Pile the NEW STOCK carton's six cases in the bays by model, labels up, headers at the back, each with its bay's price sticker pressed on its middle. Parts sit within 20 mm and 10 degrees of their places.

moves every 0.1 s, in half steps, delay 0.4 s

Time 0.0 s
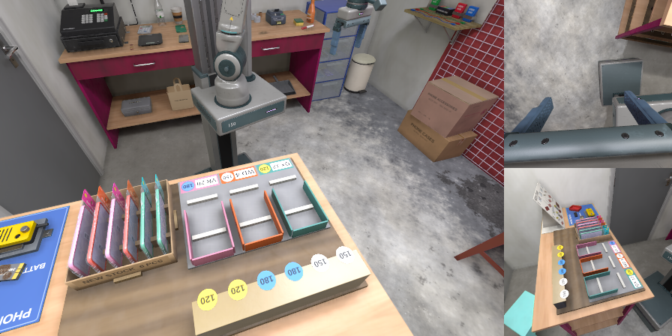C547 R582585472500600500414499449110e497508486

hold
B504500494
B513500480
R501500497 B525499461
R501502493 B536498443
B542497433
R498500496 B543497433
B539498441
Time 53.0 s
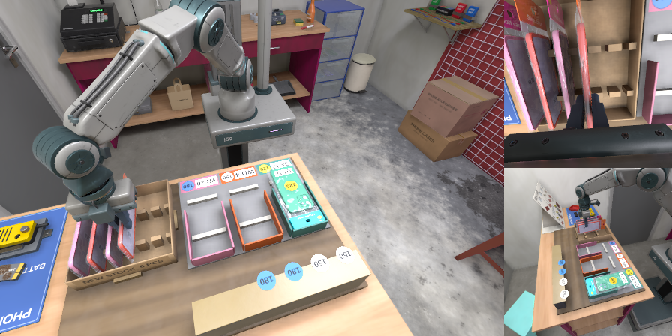C547 R426623322499600501596501529010e471540392

R533440546502436499500
R550460535501416497500
R563482526500402496500
R567494524497398495500
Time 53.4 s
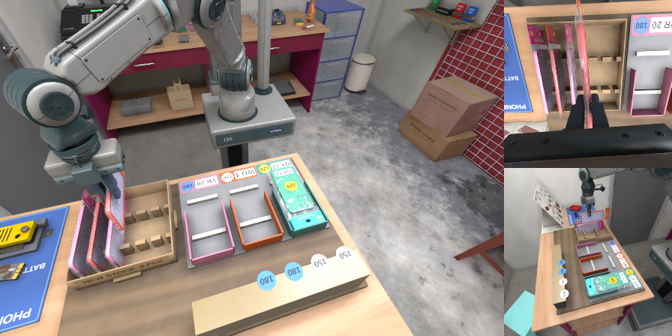C547 R425603330499600500593501537010e472530401

R568498523499398494500
R568498523499398494500
R568502523497398495500
R569504525496398493500
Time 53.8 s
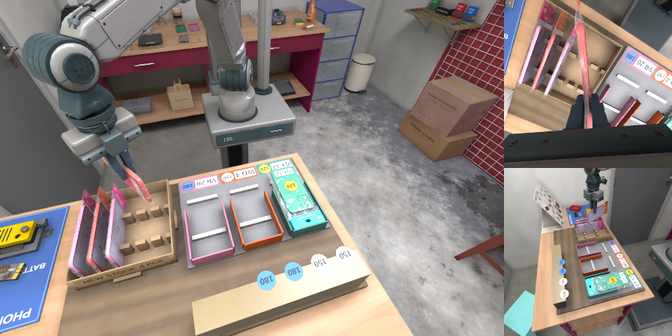C547 R435596337501600500557500582010e475521412

R570508526494400489500
R571512524493402486500
R572516525491404482500
R572516525490404481500
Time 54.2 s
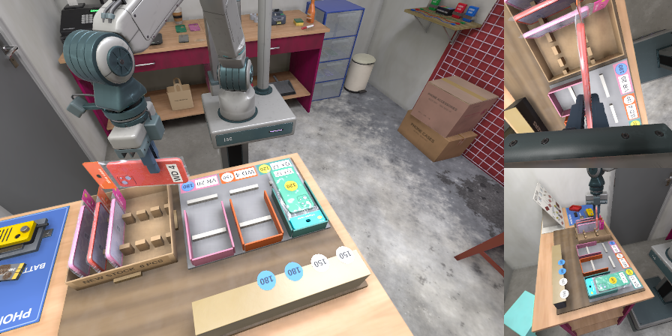C547 R451596342506600500480501598010e477516422

R574518524489406479500
R573520523488408477500
R574530524486416473500
R572542525488426468500
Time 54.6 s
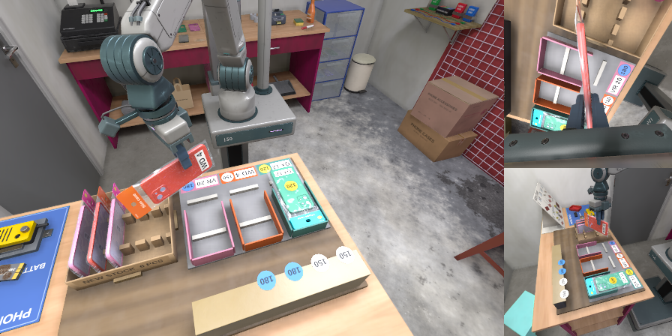C547 R465599347516599502424511564010e477513427

R571554524488438461500
R568558523489446458500
R560552520491458462500e466522466
R547540516493468470500
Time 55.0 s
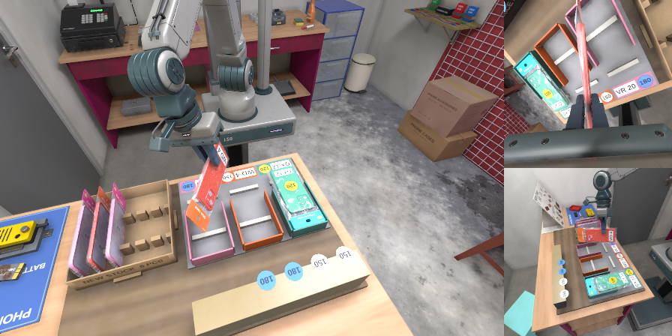C547 R478604351529595506405528515010e476513427

R524522508497482481500
R508510503
R500500500
hold
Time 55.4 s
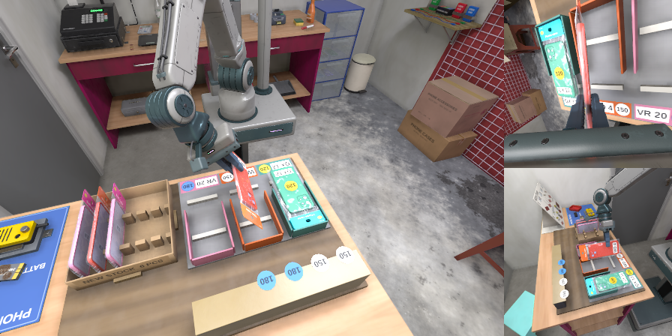C547 R492615356550585514417552481010e471517421

hold
R505512502
R509524504501500502500
R514536506
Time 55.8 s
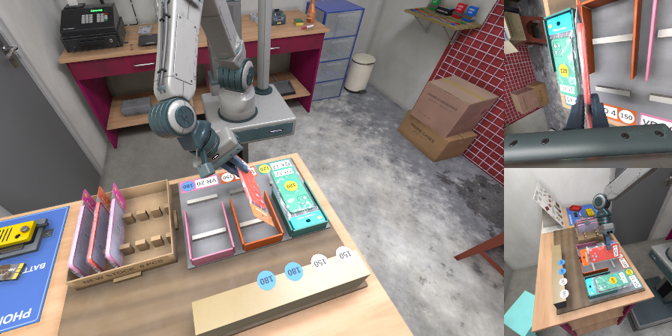C547 R494617356554583516421556476010e469519419

R514542506501500502500
R514544506
R514542504
R511532503
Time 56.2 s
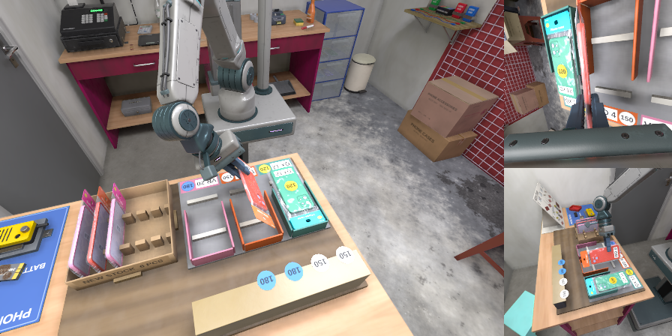C547 R495620357553583517421556476010e469519418

R506522503500500500530
R503510501
hold
R500500500
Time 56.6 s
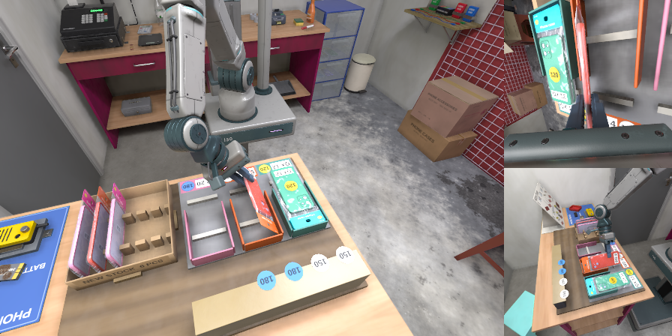C547 R498629358553583517420556476010e468521414

hold
R489506497
R478512493
R469520492
R468526490
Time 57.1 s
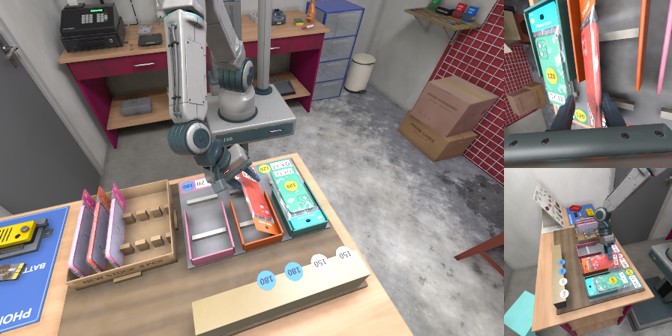C547 R498631358553583517420556476040e468522413

R470528491
R474524493
R478516493
R481508494
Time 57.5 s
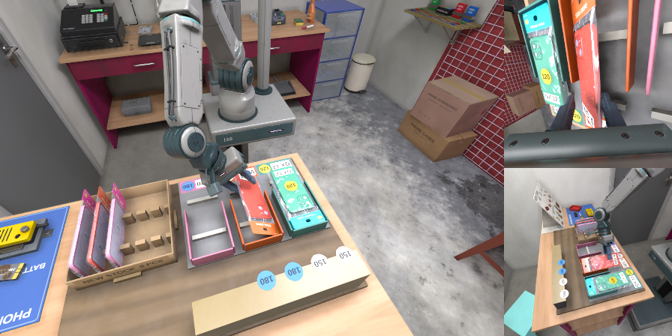C547 R495633357553583517420556476040e466524411

R484500495
R485490497
R489480497
R492476497
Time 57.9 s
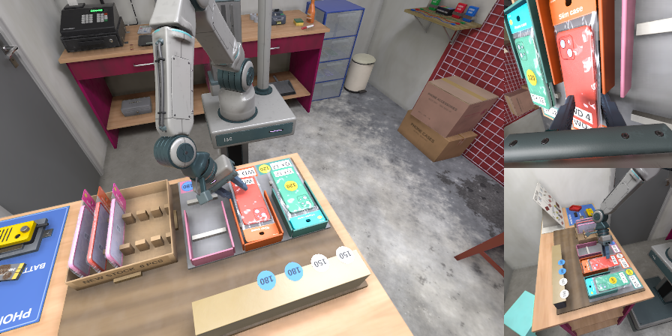C547 R489638356553583517420556476040e463527408

hold
R498494501
hold
hold
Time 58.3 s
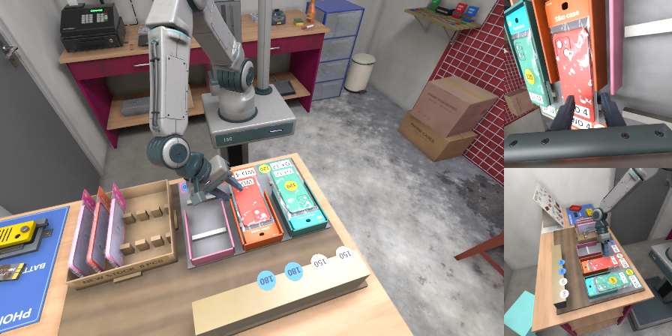C547 R486636355553583517420556476040e463527408

R499492498502518504492
R501486497503536505500
R502478499504556507500
R502474499505568509500
R506474495506576511500
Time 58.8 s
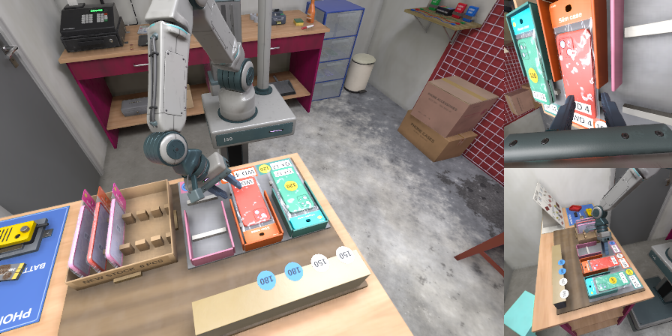C547 R486634355553583517420556476040e463526409

R513476491504578512500
R527482486503580510500
R534486482505580509500
R538488478505578509500
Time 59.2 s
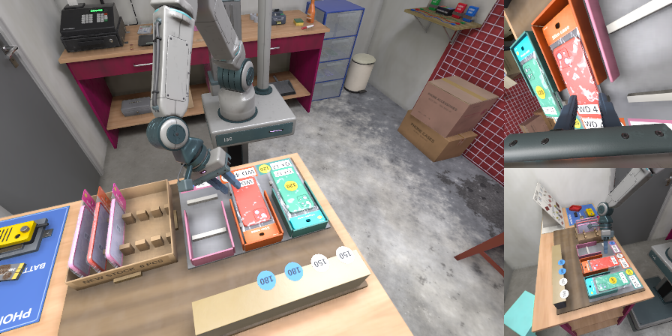C547 R486630354552585501415552507032e467520417

R541490474506576511500
R544490472503574510500
R546492471497568508500
R552494457486554503500
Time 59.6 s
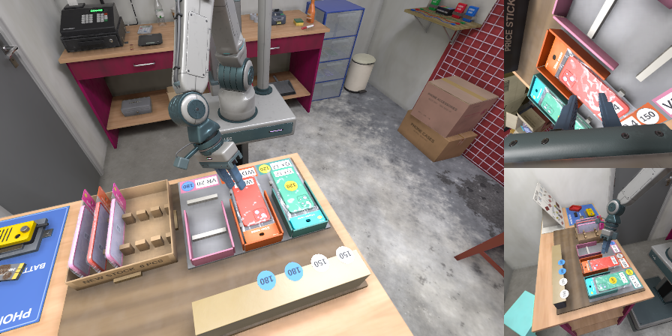C547 R490626352539589477428545553032e476513427

R560496442472538499500
R568500428461524495500
R572502422454512495500
R573504419451504492500e494526437
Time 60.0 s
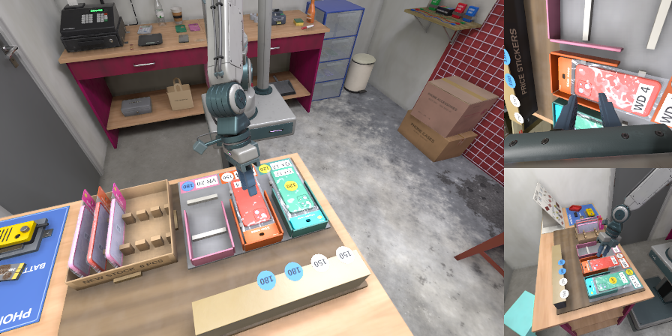C547 R499625346518592464460540583032e487511432

R573504419452500487500
R574502421454494481500
R573502423455492479500
R560504434460492480500
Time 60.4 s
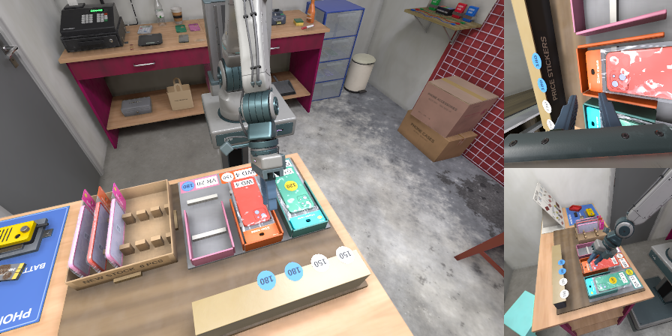C547 R512624332511580441477560576032e495514427

R548504450468494483500
R528502472479496491500
R511500490491498496500
hold
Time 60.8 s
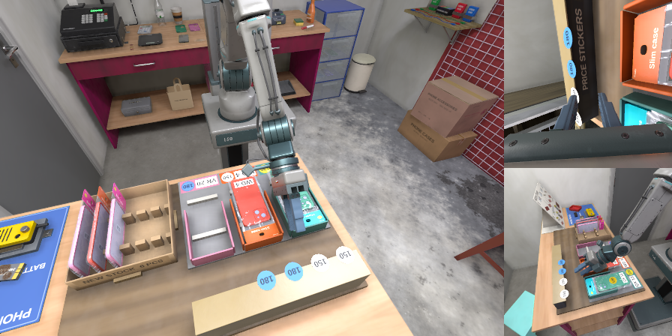C547 R526625316520555419483583553032e491522411

hold
hold
R502506490
R501510481
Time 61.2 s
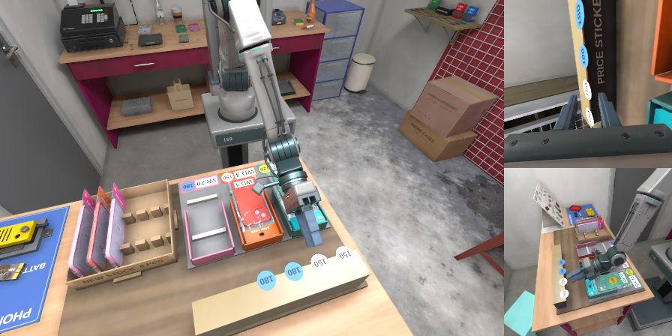C547 R533625310526540412489591539032e491529402

R504514473
R504512473499498503500
R505510479
R503508485500500500500
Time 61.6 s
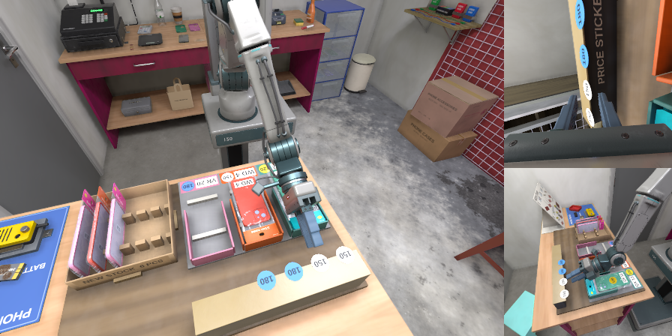C547 R533626309526540412489591539032e491529401

hold
hold
R500498500
R500498500500500500468
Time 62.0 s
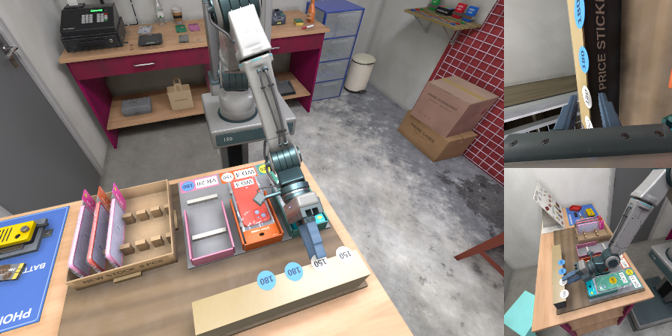C547 R534628304526540412487591538032e491532398

hold
hold
hold
R499498498500502496500
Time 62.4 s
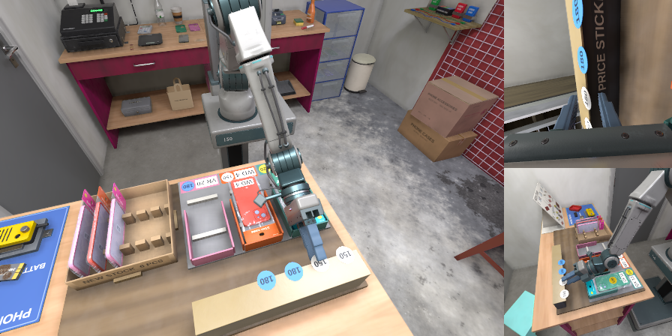C547 R535629303526541412488591539013e491533397

R499494498502506487500
R499490498506508481500
R499488498507510478500
R497492499507508483500
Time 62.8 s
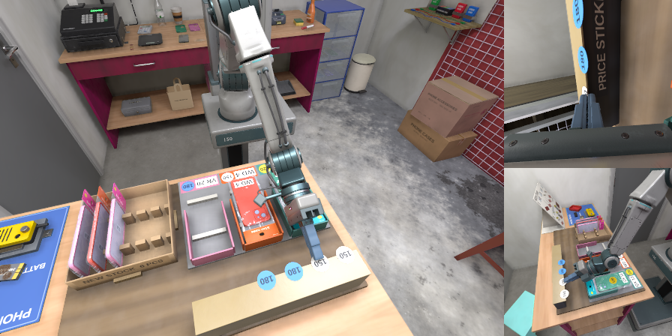C547 R534628303526541412488591539000e491533397

R501496502
R503498501501500497500
R503500501
hold
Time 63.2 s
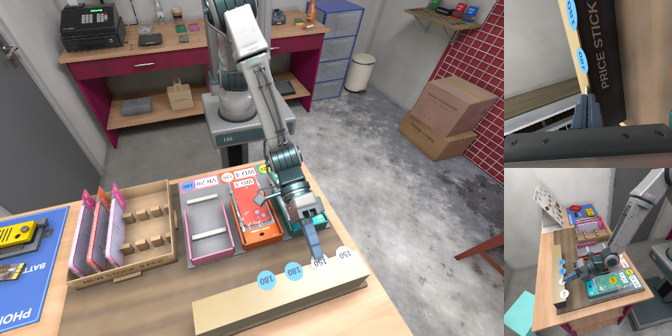C547 R534627303526540412502591542000e489533397

hold
R499494503502498508500
R497488504506494515500
R493482513509490522500
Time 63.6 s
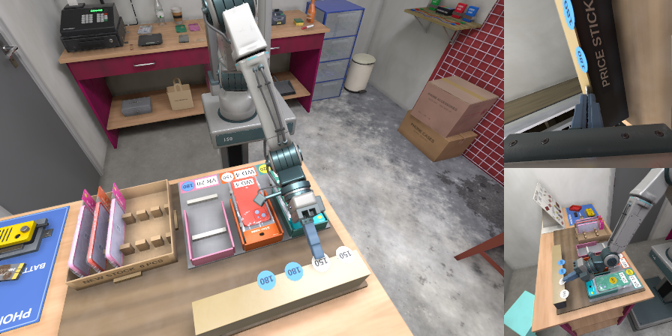C547 R535626303527541413504590543000e488532398

R482484525516490526500
R465490545524492524500
R449494563530494518500
R434500577534498514500
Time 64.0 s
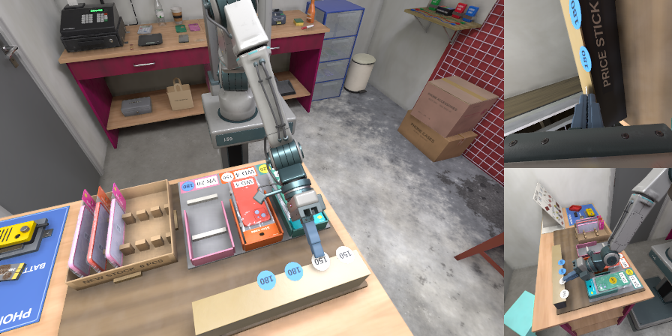C547 R534625304526544414497589545000e489531399

R429504585535500511500
R429506589537500510500
R429506589534500509500
R428508587532500510500
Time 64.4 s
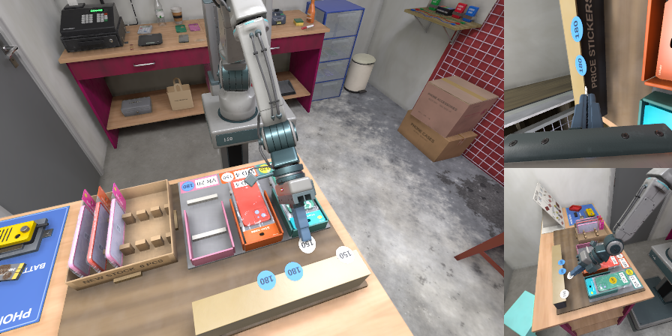C547 R526623314523562425482579559000e490523410

R433512587530500509500
R437520583530500509500
R444528574529500507500
R454530558524500508500
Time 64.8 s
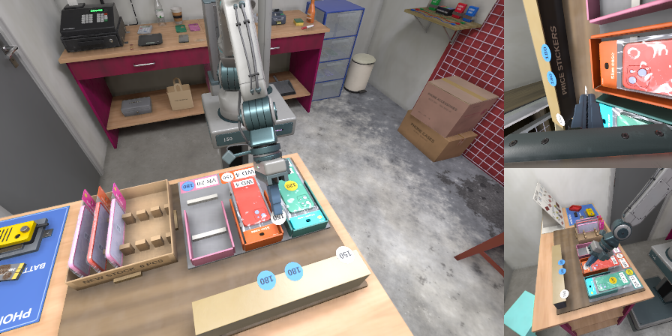C547 R512624331518579441477561576000e486515423

R466528543519500506500
R483518523511500503500
R493508508
hold
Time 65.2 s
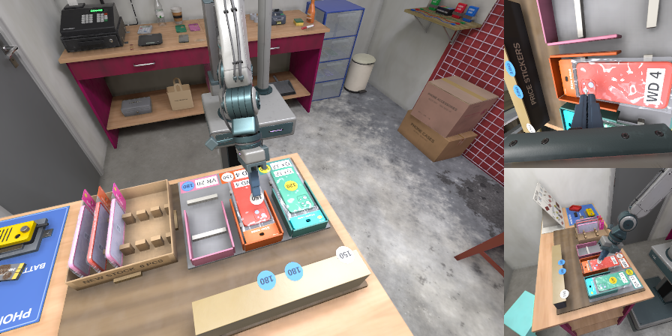C547 R500628347513590458474544586000e484511431

hold
R500510504504500503500
R497520508507500505500
R497530511515500508500
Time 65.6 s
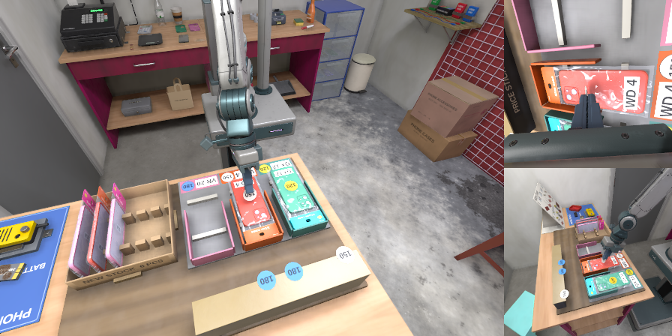C547 R497631352511593464473538589000e484511431

R497530511524502508500
R498526510532502510500
R498518505538500512500
R499512503538500512500e512526451
R498510501534500509500
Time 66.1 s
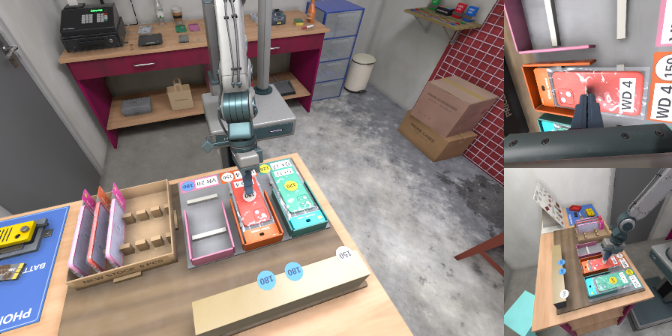C547 R497634353508595469472532590000e485512428

R498510501524500508500
R500510500514500506514
R500510500
R500508500502500499500
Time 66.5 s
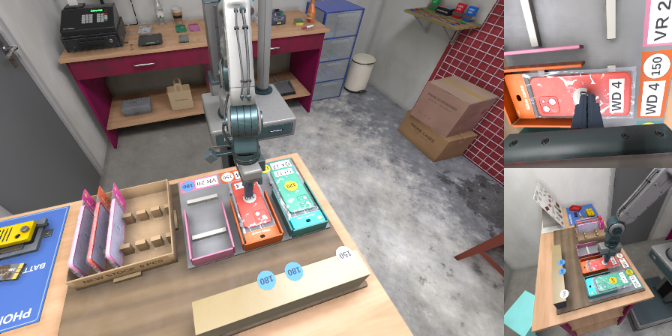C547 R496638354501600493471507595000e489517419

hold
R498508501502500499514
R498508505
R497508504
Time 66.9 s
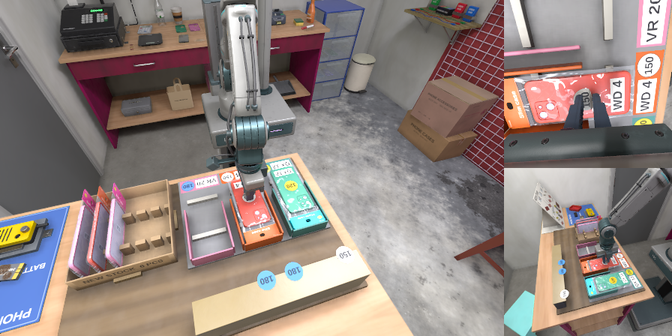C547 R496639354497600505472495596014e490520414

R498502505497500499500
R500494504496500500500
R503490494493500499500
R506490486492500497500
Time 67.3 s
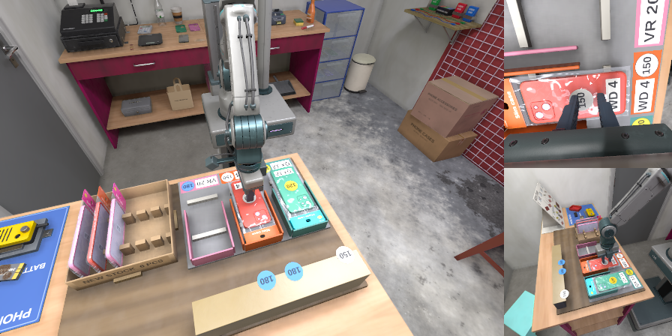C547 R496639355498600505472494596028e490519415

R504496486
hold
hold
R500500500500500500472
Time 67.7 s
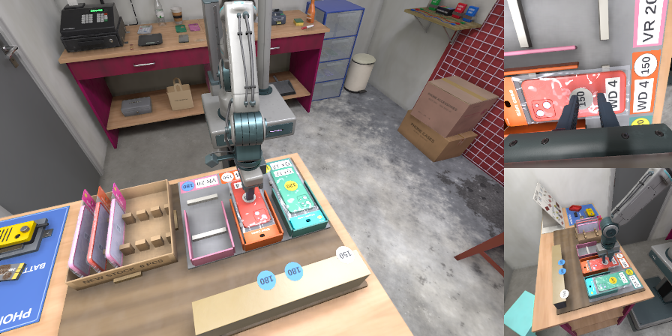C547 R496638355498600502471497596028e490518417

hold
hold
hold
R498502501
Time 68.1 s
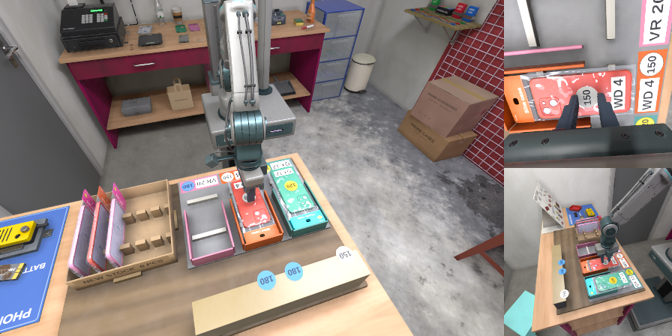C547 R497638354499600500472499596028e490518417

R498510501
R498520501
R500524500
R500524500
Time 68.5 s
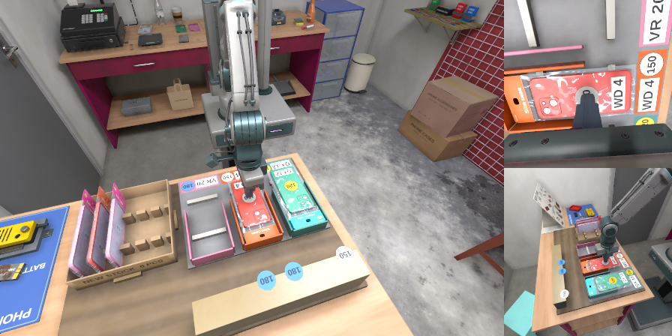C547 R496638354499600500472499596000e490518417

R500526500
hold
hold
R501502502
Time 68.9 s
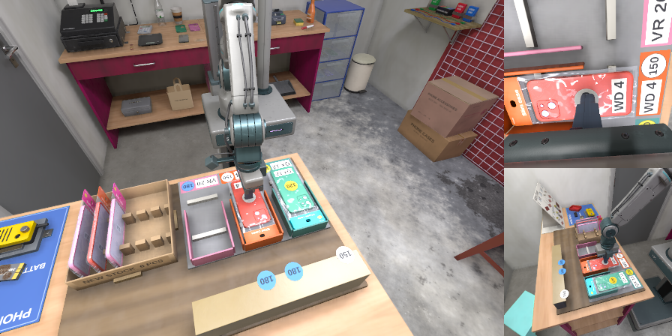C547 R496639354499600500472500596000e490519415

R500480500
R491454496500508500500
R477432490498518501526
R456418480500534500500
R438414472500544500500
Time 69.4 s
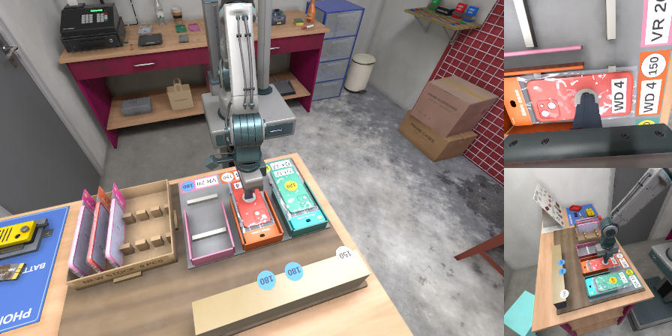C547 R496639354499600500472499596000e490519416

R415426463500552500500
R401448457500556500500
R389470452500556500500
R383482449500556500500
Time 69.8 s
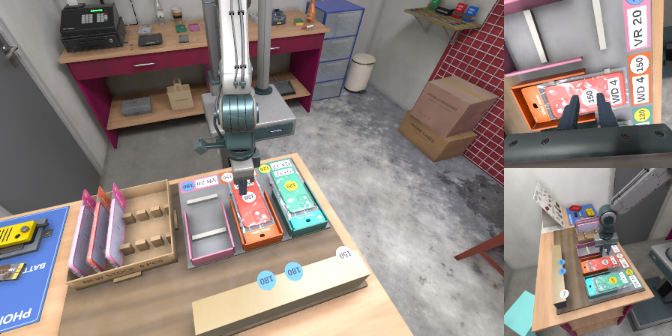C547 R490625351499600500488500599026e489516421

R378486449499556498500
R379490446500556500500
R380496448500556500500
R383504449498556501500
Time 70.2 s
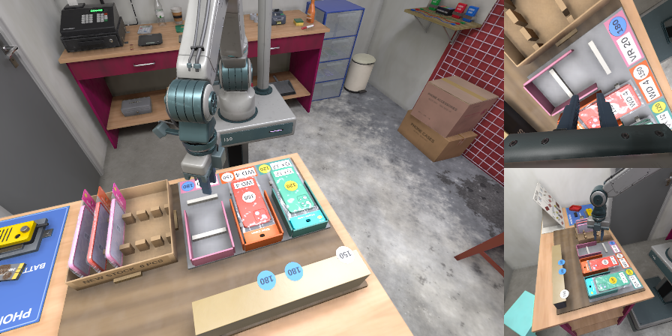C547 R470616343499600500526500597026e485516420

R378510449498556501500e448554439
R378514449500556500500
R380518448500558500500
R385518449498556501500
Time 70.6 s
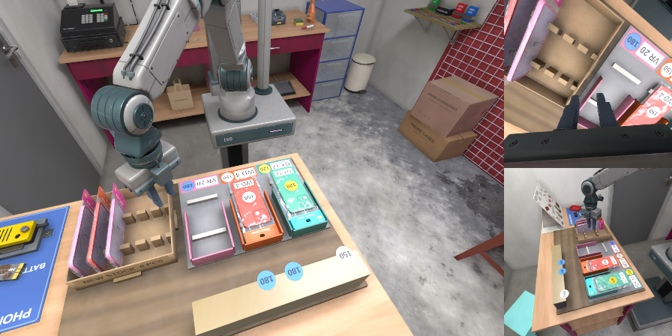C547 R446614332500600501561499579026e478523409

R403514458498548501500
R423512470498536501500
R457506482500520500500
hold
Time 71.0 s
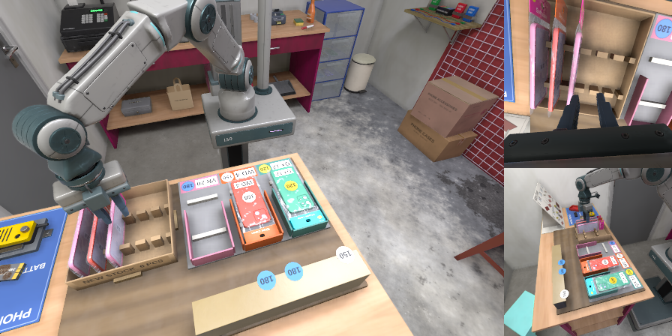C547 R422617322500600501587499549026e467536396

hold
hold
hold
R500516500
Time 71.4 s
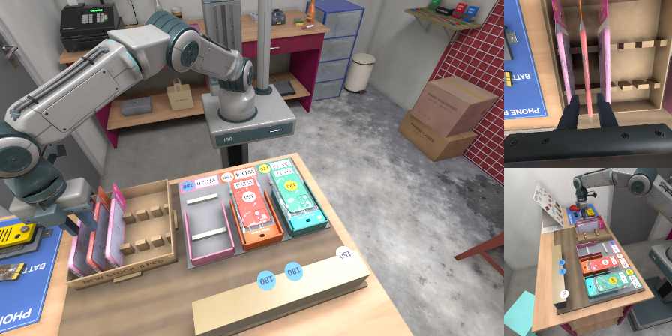C547 R408618316500600500596500529026e457549389

R501534502
R502550504501500502500
R501554502
R501548502
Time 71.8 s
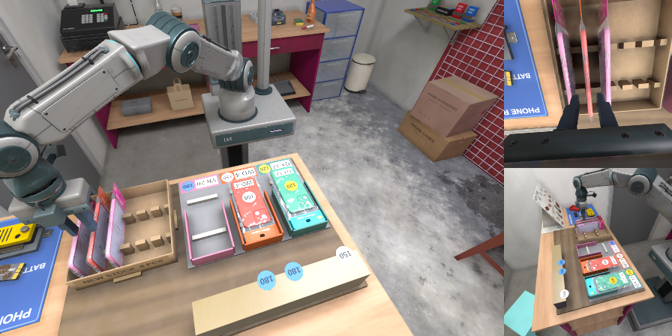C547 R408618316500600500596500529026e457549389

R498538501
R498520501
R498508501
hold
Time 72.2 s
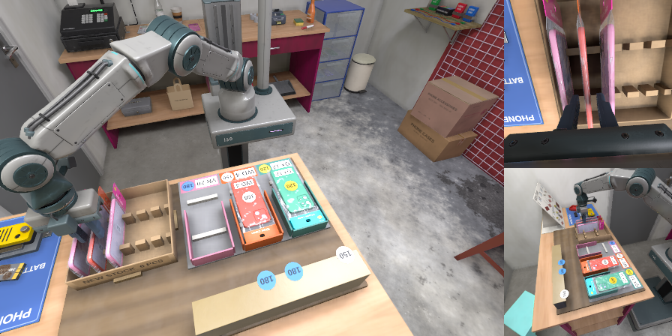C547 R409628317499600501596500529026e458551387

R500500500500500500483
hold
hold
hold
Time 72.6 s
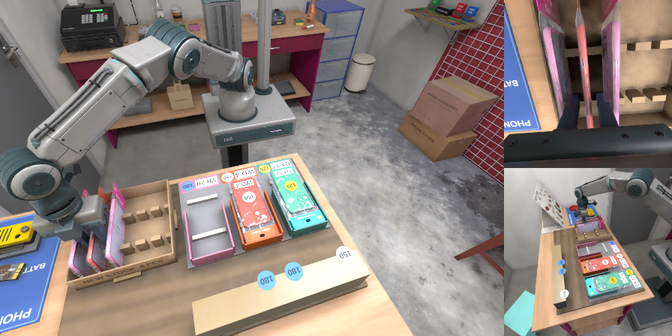C547 R408632317499600501596500529026e458552386

hold
R503500501500500500497
hold
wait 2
R500484500
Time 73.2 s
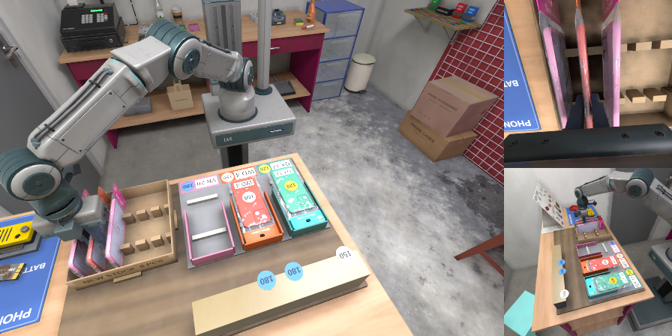C547 R408632317499600501596501529010e458552386

R500464500
R499434503
R497414508
R493400522500498500500
R491396539500494500500
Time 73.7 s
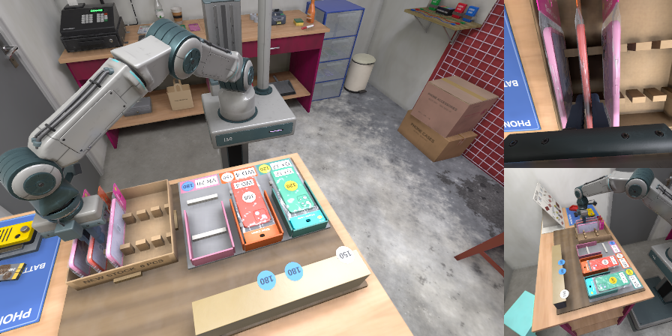C547 R409631317499600501596501529010e458552387

R498404553500480500500
R516418557500462500500
R543440547501436497500
R564458536501416497500
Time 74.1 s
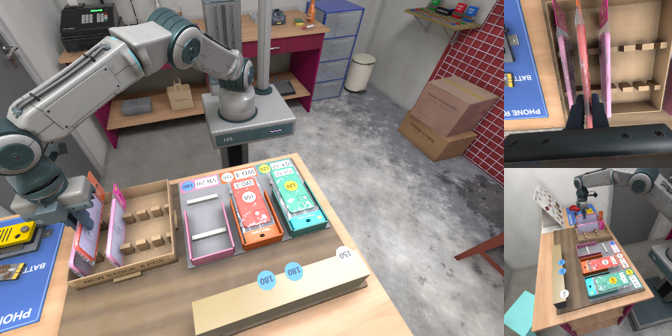C547 R408613319499600500595501530010e458544392

R578478529500404496500
R586490530498398496500
R586496530497398495500
R586498530497398495500
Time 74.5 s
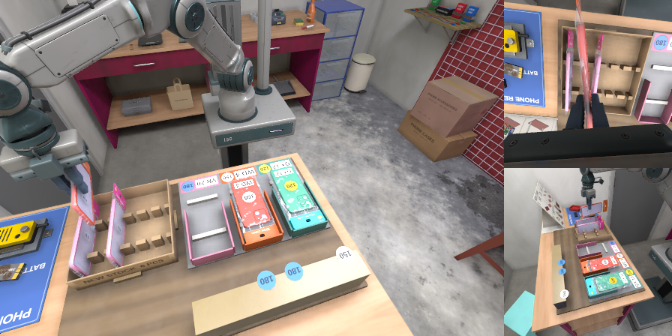C547 R411599329500600500585500552010e462533400

R586500530497398495500
R586502530496398493500
R588506530494400489500e504476543
R588512530493402486500
